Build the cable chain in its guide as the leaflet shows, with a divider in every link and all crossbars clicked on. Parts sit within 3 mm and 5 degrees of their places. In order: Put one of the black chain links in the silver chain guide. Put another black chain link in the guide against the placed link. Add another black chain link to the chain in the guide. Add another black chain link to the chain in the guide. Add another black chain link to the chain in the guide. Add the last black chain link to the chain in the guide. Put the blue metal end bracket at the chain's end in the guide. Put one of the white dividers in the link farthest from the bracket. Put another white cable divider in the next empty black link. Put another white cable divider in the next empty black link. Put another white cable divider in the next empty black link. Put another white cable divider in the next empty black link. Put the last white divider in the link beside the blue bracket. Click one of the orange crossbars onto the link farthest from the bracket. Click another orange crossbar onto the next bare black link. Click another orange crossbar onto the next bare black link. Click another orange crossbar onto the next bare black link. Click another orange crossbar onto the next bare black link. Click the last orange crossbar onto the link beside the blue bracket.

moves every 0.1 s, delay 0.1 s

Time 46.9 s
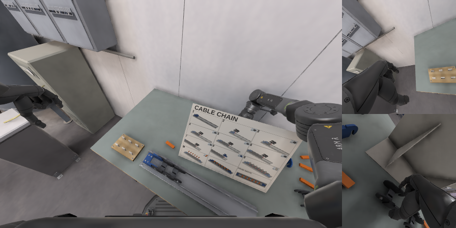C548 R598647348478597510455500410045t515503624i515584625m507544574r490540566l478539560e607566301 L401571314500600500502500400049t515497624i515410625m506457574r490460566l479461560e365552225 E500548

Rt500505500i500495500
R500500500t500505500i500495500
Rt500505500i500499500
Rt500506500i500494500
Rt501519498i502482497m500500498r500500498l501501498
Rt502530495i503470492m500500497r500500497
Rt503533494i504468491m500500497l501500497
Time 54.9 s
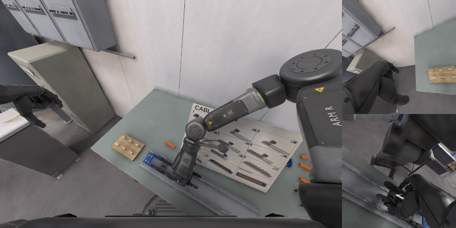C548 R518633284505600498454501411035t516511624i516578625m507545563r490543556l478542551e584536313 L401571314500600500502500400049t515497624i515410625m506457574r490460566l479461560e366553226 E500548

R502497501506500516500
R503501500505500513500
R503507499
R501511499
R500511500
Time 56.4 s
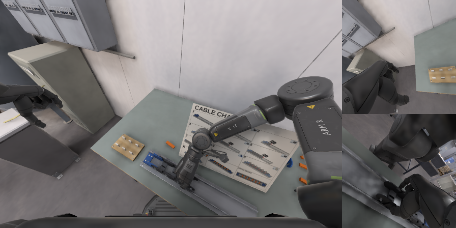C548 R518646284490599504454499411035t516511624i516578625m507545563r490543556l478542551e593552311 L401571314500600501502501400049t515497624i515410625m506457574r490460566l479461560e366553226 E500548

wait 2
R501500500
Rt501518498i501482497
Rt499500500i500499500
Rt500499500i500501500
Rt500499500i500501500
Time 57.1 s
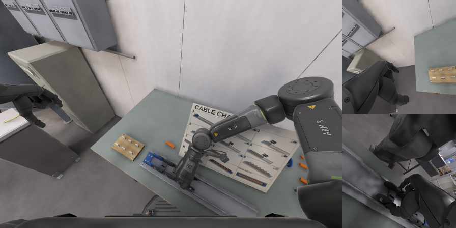C548 R518645284490599504454499411038t515509624i515579625m507545563r490543556l478542551e593552311 L401571314500600501502501400049t515497624i515410625m506457574r490460566l479461560e366553226 E500548

Rt500499500i500502500
Rt500498500i500502500
Rt500493500i500509500m500499504r500498504l501498502
Rt500490500i500513500m500499506l501498503
Rt500489500i500514500m500500506r500498507l501498506
Ri500509500m500500506r500500504
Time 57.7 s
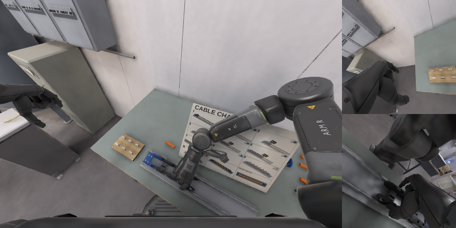C548 R518645284490599504454499411051t515501624i515591625m507544567r490541559l479540553e593552311 L401571313500600500502500400049t515497624i515410625m506457574r490460566l479461560e366553226 E500548

Rt500497500m500500505r500500504
Rm500499504l500500502
Rr500500502l500500502
R501499500m500500501r500500502
R501494500
R501487500r500499501
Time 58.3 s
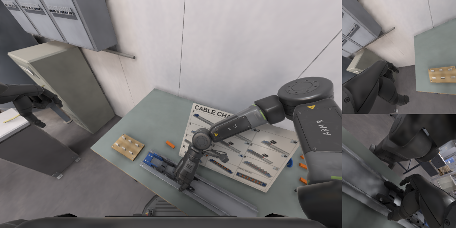C548 R518645284490599504454499411059t515496624i515597625m507543574r490541565l478539559e593551311 L401571313500600500502501400049t515497624i515410625m506457574r490460566l479461560e366553226 E500548

R501476500r500499501
R501466499
R501454499500501500500l500500501
R501444500500501499500
R501437500501501499500
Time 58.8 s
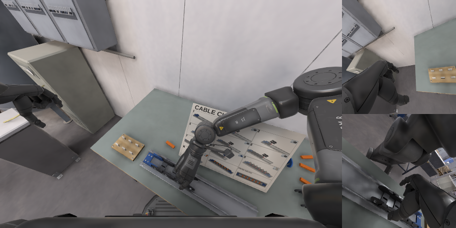C548 R518628284490599504453499412059t515496624i515597625m507544574r490540566l478539559e598538307 L401571313500600500502500400049t515497624i515410625m506457574r490460566l479461560e366553226 E500548

R501435500501501498500
R501436501500502498500
R503436504500502498500
R508439510
R513441519501502498500
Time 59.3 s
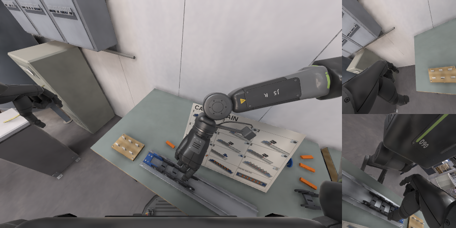C548 R518599285492600506451502413059t515496624i515597625m507544574r490540566l478539560e603524299 L401571314500600501502501400049t515497624i515410625m506457574r490460566l479461560e366553226 E500548

R520448529
R526459539500502498500e512491485
R532471547500502498500
R535482552501502497500
R536492553501502497500
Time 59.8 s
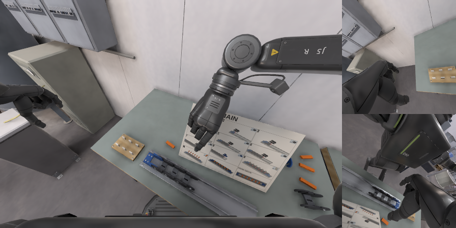C548 R529575301495600508448504414059t515496624i515597625m507544574r490540566l478539560e611518290 L401571314500600501502501400049t515497624i515410625m506457574r490460566l479461560e366553226 E500548

R537497554501503497500
R538500555501503497500
R537501555501502497500e492504510
R537502555502502497500e488503513
R537502555502502497500e485504515
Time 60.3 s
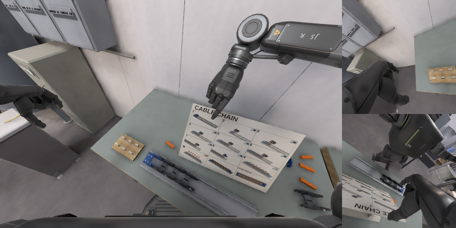C548 R548573331500600510445508417059t515496624i515597625m507544574r490540566l478539560e609522293 L401571313500600501502501400049t515497624i515410625m506457574r490460566l479461560e365553226 E500548

R538506554501502497500
R537512552501502497500
R534523549502502497500
R531534544502502496500
R525546536502502496500
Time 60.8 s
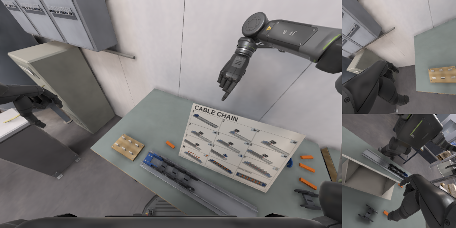C548 R566579357504599511442511419059t515496624i515597625m507544574r490540566l478539560e599529304 L401571313500600501502501400049t515497624i515410625m506457574r490460566l479461560e365553225 E500548

R518555525
R512563515501502498500
R507565507501502497500
R504564502
R502559500502501498500
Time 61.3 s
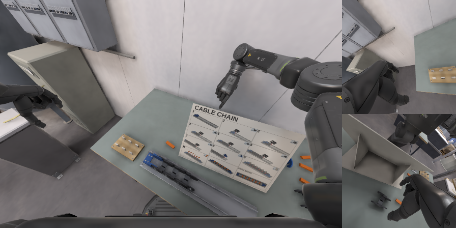C548 R572605367508599512440514421059t515496624i515597625m507544574r490540566l478539560e593543309 L401571313500600500502500400049t515497624i515410625m506457574r490460566l479461560e365553225 E500548

R501552499e495522504
R500543499501501499500e493521503
R501534499e492518504
R501525499e495516501
R501515500e496510500
